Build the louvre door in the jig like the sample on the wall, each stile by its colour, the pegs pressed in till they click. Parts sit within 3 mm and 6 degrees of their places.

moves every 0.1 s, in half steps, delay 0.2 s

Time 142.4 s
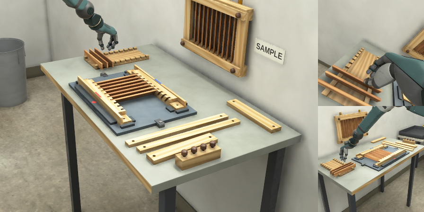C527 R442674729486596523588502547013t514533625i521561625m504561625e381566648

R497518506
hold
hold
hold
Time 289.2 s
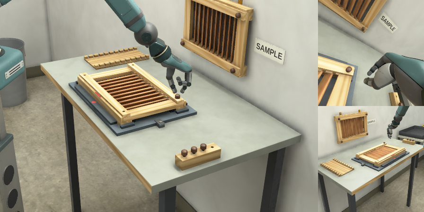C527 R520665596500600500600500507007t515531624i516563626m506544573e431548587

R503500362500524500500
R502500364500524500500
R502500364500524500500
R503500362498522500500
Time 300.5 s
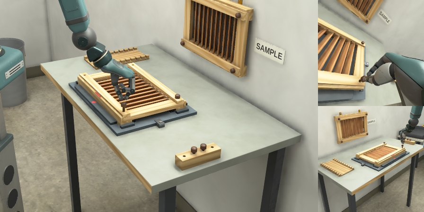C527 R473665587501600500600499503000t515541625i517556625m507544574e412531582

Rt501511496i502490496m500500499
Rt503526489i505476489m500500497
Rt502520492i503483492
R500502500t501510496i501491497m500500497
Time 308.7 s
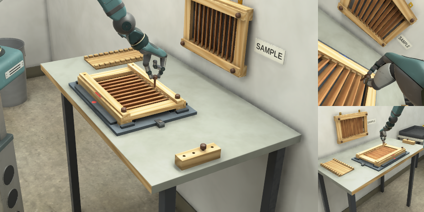C527 R498663629500600499595500532005t516533624i516560625m506544563e421540599

R451496637502472500500
R451496635502474500500
R449496635500474500500
R451494633500474500500
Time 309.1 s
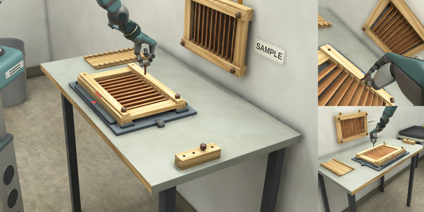C527 R489661655501600500586500550005t516533624i516560625m506544563e417541610

R456496620500478500500
R461500601502482500500
R472510566502490500500
R484518532502496500500
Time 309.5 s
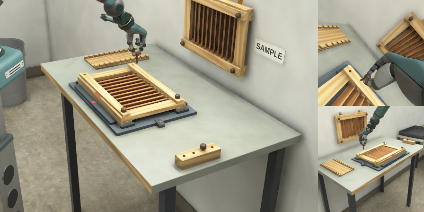C527 R479661681500600499576500565005t516533624i516560625m506544563e413544621

R494514511
Rt503515495m500501500
hold
R500500500
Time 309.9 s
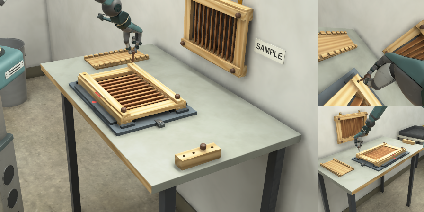C527 R476663690500600500573500568005t516533624i516560625m506544563e412547626

hold
hold
hold
hold
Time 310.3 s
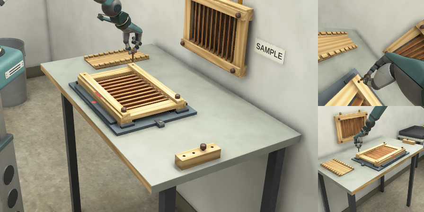C527 R476663690500600500573500568005t517533624i516560625m506545563e413547626

R500504500498496500500
R500510500496494499500
R500516500496496499500
R500520500
R500520498
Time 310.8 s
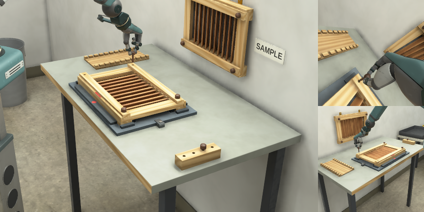C527 R476665690501600498571501570005t517533624i516560625m507545563e413548626

R500520498
R500516498
R500514498
R500514498
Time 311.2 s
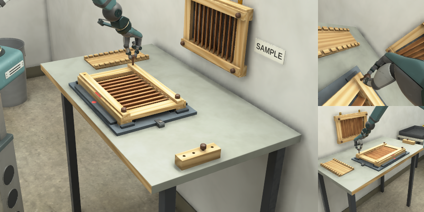C527 R476669690501600498571501570005t517533624i516560625m506545563e414550627

R500514500
R500510500
Rt500515495
R500504500
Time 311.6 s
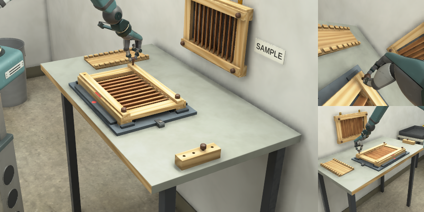C527 R476671689501600498571501570005t517533624i516560625m506545563e415552628

hold
Rt501511497i501489497
Rt500504499i500496499
Rt500499500i500501500
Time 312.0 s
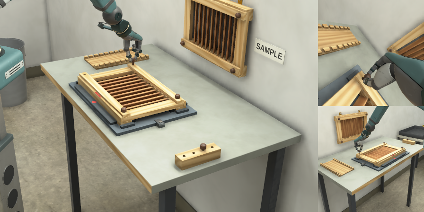C527 R476672689501600498571501570005t517533624i516560625m507545563e415552628

Rt500497500i500503500
Rt500496500i500503500
hold
Ri500502500m500500502
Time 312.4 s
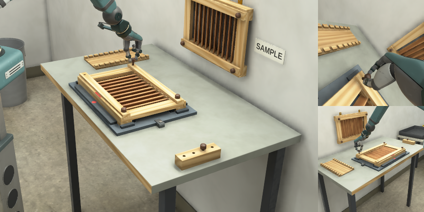C527 R476672689501600498571501570009t516530624i516563625m507545563e415552628

Rm500499505
Rt499499500m500498507
Ri499501500m500499506
Rm500501504
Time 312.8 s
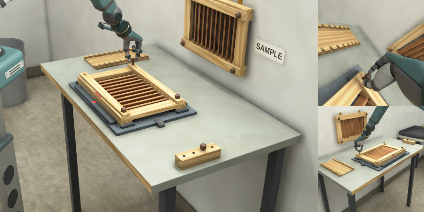C527 R476672689501600498571501570012t516528624i516565625m507544566e415552628

Rm500501503
Rm500499503
R500498500m500499503
R500488500
R498476500502502500500
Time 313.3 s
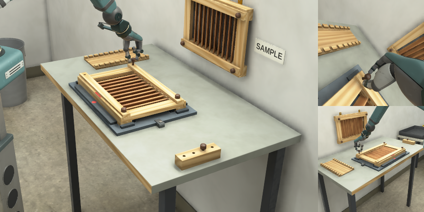C527 R476672689501600498571501570012t516528624i515566625m507544572e415552628

R498470500
R496472499502504500500
R498482500
hold
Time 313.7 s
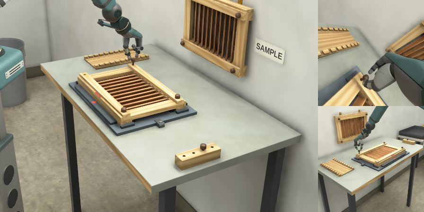C527 R476667689501600499572500569012t516528624i515566625m507543574e413549626

R500500500500500500500
Rt499504500i500495500
hold
Rt500504500i501494500
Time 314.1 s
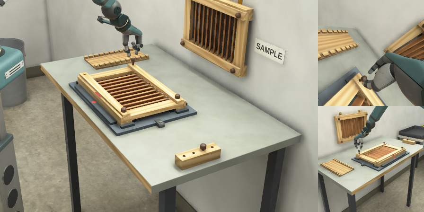C527 R475666689500600500573500569012t516528624i515566625m507543574e413548626

Rt500503500i501494500
Rt500503500i500494500
Rt500503500i500494500
Rt500503501i501494500
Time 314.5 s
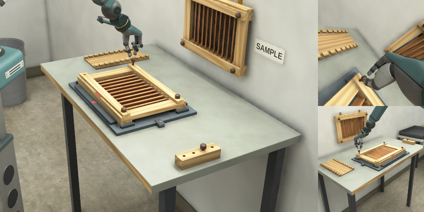C527 R475666689500600500573500569003t515533624i516558626m507543574e413548626

Rt500503500i501494499
Rt500504500
Rt500505500
Rt500505500
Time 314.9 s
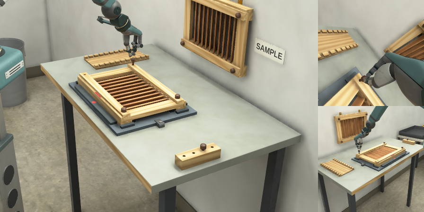C527 R475666689500600500573500569000t515536624i517551625m507543574e413548626

Rt500505500
Rt500505498i500496499
Ri501495499m500500497
Rt501504498
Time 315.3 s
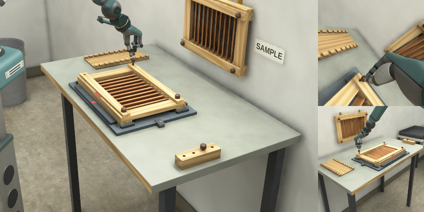C527 R475666689500600500573500569000t515540625i517552625m507543574e413548626

Rm500500497
R500506500m500500497
R500512500
R500516500t500505499
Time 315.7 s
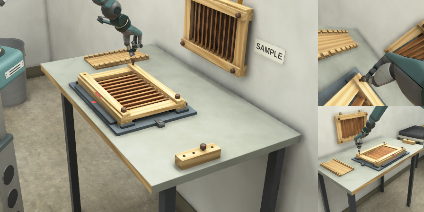C527 R475666689500600500573500569000t515539624i517550625m507543571e413548626

R500514500500502500500m500500499
R500508500
Rt501508498i501493498
R500504500500500500500m500500501
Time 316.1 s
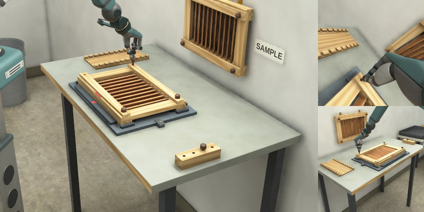C527 R475668690500600500573500568000t515539625i517550625m507543569e414550627

hold
Rm500500502
R498514500
R498524500
R498530500
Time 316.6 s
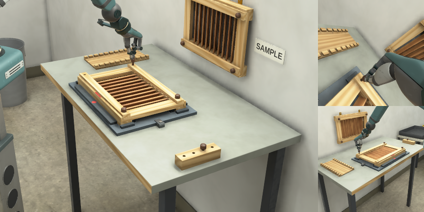C527 R476668690500600500573500568000t515540625i517550625m507543570e414550627

R498534498
R498538498
R498536498
R498528498
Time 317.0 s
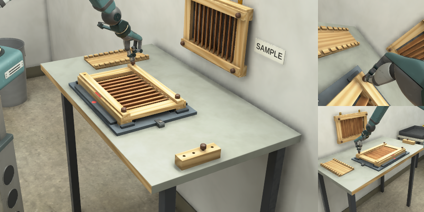C527 R475672690501600501573499568000t515540625i517550625m507543571e415552628

hold
hold
R498488498
R502456488497502504500
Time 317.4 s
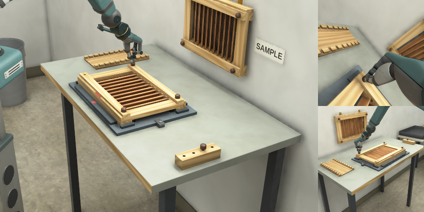C527 R476673690501600501573498568000t515539625i517549625m507543571e416554629

R521446451500510502500t501502498i500500499m500500501
R536460405500518500500t500492500i498511501m500500503
R548484379500522500500t500485500i497521501
R556496372498524500500i498517500m500500503
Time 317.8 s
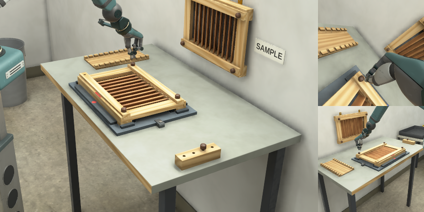C527 R477667686500600500575500566000t515540625i517551625m507543571e414548625

R557500368498526500500t500491500
R555500366500528500500
R555500366500528500500
R555500366500528500500
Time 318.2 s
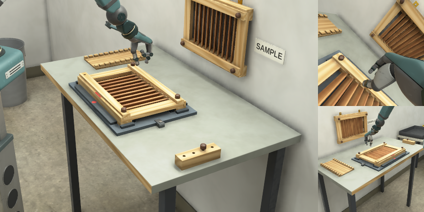C527 R487665661500600500585500553015t515526625i515569625m507543574e418543614

R555500366498528500500
R555500364498528500500
R555500364498528500500
R553502363498528500500
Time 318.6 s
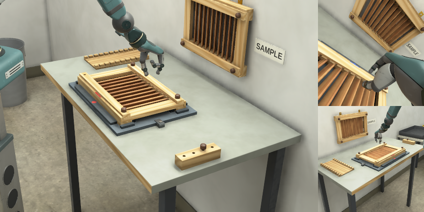C527 R498665635500600501594500535017t515525624i515570625m507543575e422542602

R553500365498526500500
R553500365498526500500
R553500365500526500500
R551500363500526500500
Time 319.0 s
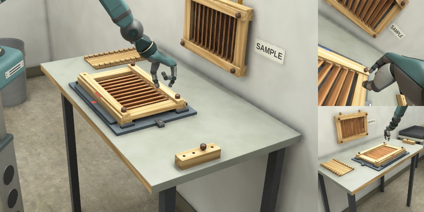C527 R509665608500600500599500516017t515525624i515570625m507543575e426544591

R551500363500524500500
R551500363498524500500
R551500365498522500500
R551500365498522498500
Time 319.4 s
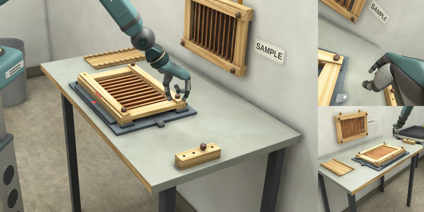C527 R519665582499600500600501498017t515525624i515570625m507543575e431548579

R551498365498522498500
R548502370500520498500
R540520389500516500500
R529540418498512500500
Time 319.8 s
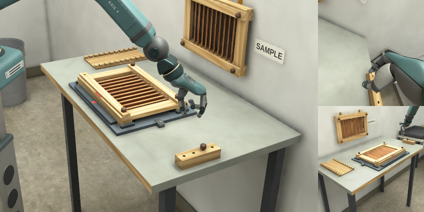C527 R530665555500600500598500482017t515525624i515570625m507543575e435555568

R515544452
R506536481
R501518496
R498508500
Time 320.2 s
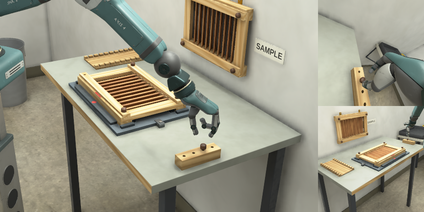C527 R536671538499600500596501474017t515525624i515570625m507543575e439566560

hold
hold
hold
hold
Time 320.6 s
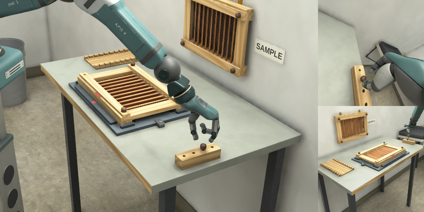C527 R536674537500600500596500474017t515525624i515570625m507543575e440568560

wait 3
R500510500
R502522500
R502530502
R502530502
hold
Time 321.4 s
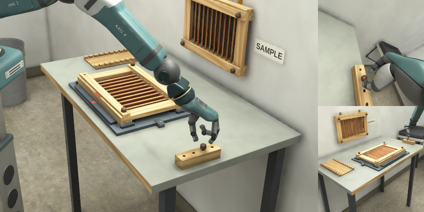C527 R537676537500600500596500474017t515525624i515570625m507543575e441569559

R500506500
hold
Rt500506500i500495500
hold
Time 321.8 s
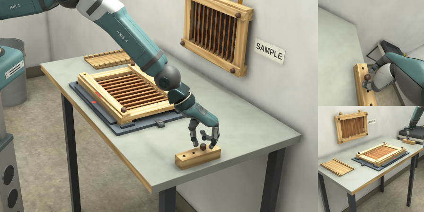C527 R537680537500600500597500474017t515525624i515570625m507543575e442572559

Rt500506500i500495500
Rt500505500i500495500
Rt500504500i500495500
Rt500505500i501495500
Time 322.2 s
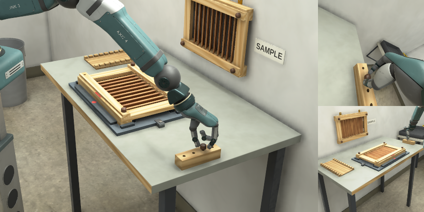C527 R537680537500600500597500474008t515531625i515565625m507543575e442572559

Rt500503499i501496499m500500499
Rt501509497i502491497m500500497
Rt501515495i502486495
Rt501516495i502486495m500500497
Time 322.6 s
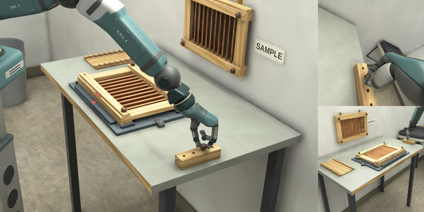C527 R537680537500600500597500474005t515532625i516562626m507543574e442572559

Rt501516495i502485495m500500497
Rm500500497
Rt502516495m500500497
Rm500500497
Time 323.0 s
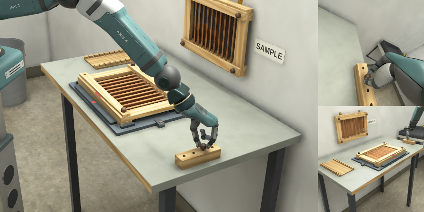C527 R537680537500600500597500474004t515533624i516561625m507543570e442572559

hold
R500476500m500500497
R500436500
R484418523500498498500m500500497
R456436561500492500500
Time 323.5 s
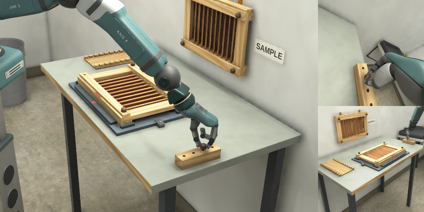C527 R537679537500600500597500474004t515534624i516561625m507544567e441571559

R434464594500488500500
R423482608500484502500m500501499
R418492613500484502500
R416496615502482502500
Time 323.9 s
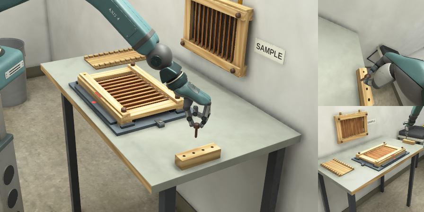C527 R528665550501600500598499479004t515534624i516561625m507544564e433552567

R416496615502482500500
R416496615500480500500
R415498613500478502500
R412498614500478502500
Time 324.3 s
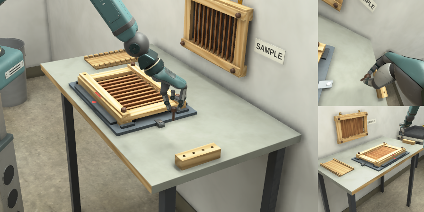C527 R513664570501600500600499490004t515534624i516561625m507545563e427544574

R412496614502476502500
R410496614502476502500
R409496611500474502500
R409496611500472500500
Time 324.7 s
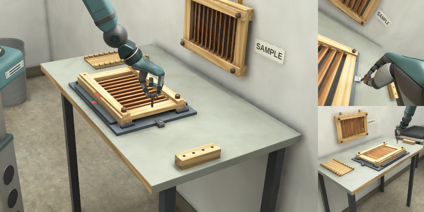C527 R495663592501600500600499506004t515534624i516561625m507545563e419536584

R409496611500470500500
R406496613502470502500
R405496611502468502500
R403496608502466502500
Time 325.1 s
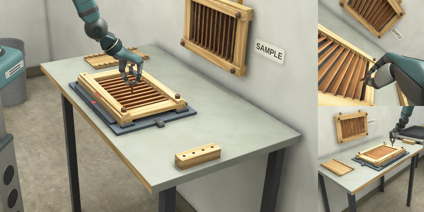C527 R477662613501600500597499525004t515534624i516561625m507545563e411531592

R403496610500464500500
R401496610502464500500
R401496610502464500500
R401496610502462502500
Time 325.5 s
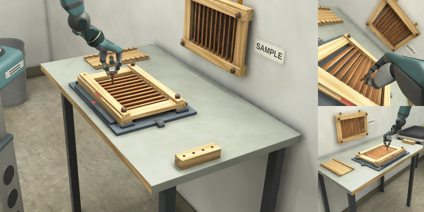C527 R457661633501600500588500547004t515534624i516561625m507545563e403528601

R406496603500464502500
R413498590500468502500
R431504567502476500500
R458516539502486500500
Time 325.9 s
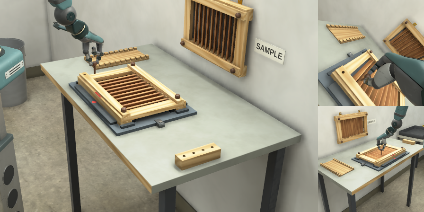C527 R439661653500600500573500568004t515534624i516561625m507545563e395527608

R480520519
Rt503516495
hold
hold
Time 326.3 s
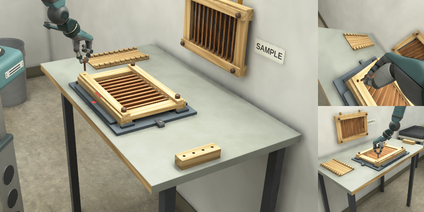C527 R429663662500600500565500576004t515534624i516561625m507545563e393528614

hold
hold
hold
hold
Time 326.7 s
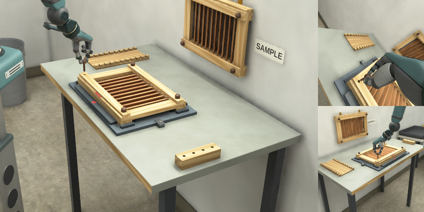C527 R429663662500600500565500576004t516534624i516561625m507545563e393528614

R500514502
R500526502498498500500
R502528502
R502522500
